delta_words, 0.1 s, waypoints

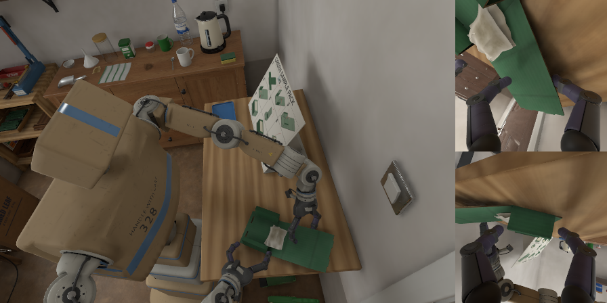R -61 875 253, 38 56 74, -92 16 36, 95, tips 0 -56 146, 0 56 147. L 114 884 294, -7 85 -52, 79 36 49, 66, tips 0 42 142, 0 -41 143. Base. Camera 922, -13 79 60, 99 16 0

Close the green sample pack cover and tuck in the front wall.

R right 4 up 4 near 4 tipaway 1 cw 5 tipleft 3 close 17t500512501i500488500 L near 2 tipaway 0 close 1t500500500i500500500 B500500500
